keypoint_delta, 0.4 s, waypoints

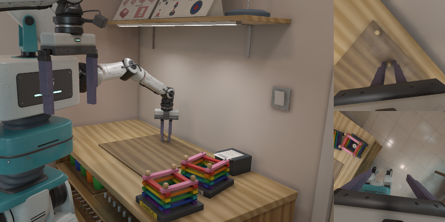R -224 166 765, 0 100 0, -49 0 -87, 128. L 11 550 1684, 0 100 0, 100 0 -4, 27. Base. Camera 572, 1 23 97, 100 -3 0

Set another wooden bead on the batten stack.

R500500500 L500500500473500501527500499
